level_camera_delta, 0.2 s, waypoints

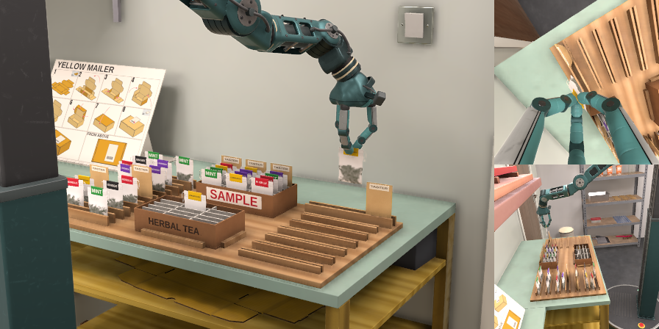R 220 438 1718, 0 100 0, -100 0 1, 0, tips 0 -8 151, 9 5 153, -6 3 152. Base. Camera 614, 0 27 96, 100 1 0

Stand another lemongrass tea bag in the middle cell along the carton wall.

R486499496500501500499t500507497i488493493m509495494 B500500500
